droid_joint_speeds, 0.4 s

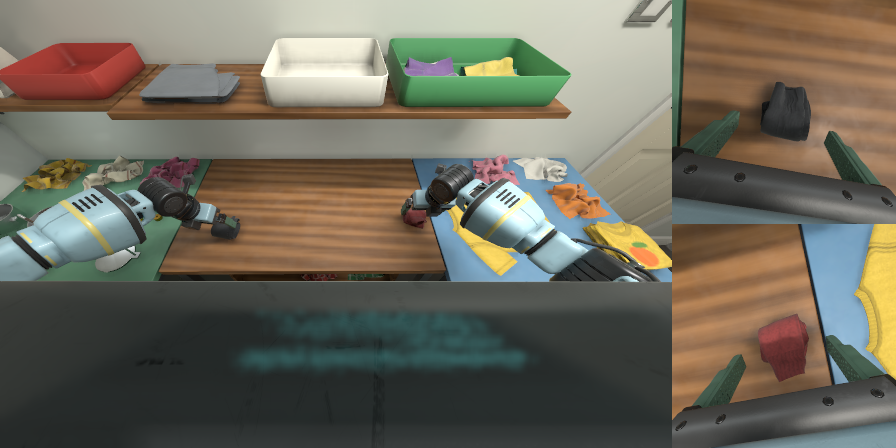R joints 52 38 -56 83 44 -72 37, 548 -280 855, 34 0 -94, 1 -100 0, 104. L joints 58 59 -71 90 61 -56 26, 500 387 857, 34 -5 -94, -14 -99 0, 110. Torso joints 519. Base. Head 0 54. Camera 81 0 1434, 58 0 -81, 0 -100 0

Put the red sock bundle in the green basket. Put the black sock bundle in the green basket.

[-0.02, -0.13, -0.02, -0.31, -0.04, 0.18, -0.11, 0.09, -0.06, -0.16, -0.02, -0.25, -0.03, 0.11, -0.06, 0.00, 0.000, 0.000, 0.000, 0.000, 0.00, 0.00]
